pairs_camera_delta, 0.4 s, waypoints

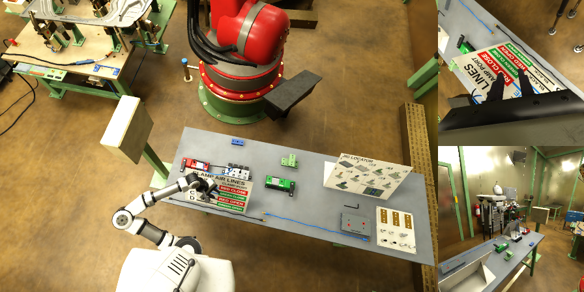R -20 275 1322, 50 45 74, -71 70 5, 30. Base. Camera 1615, -2 -40 -92

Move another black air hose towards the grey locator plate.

position x=+0 y=+0 z=+0 | base forward=-8 left=-58 turn_left=-2.2
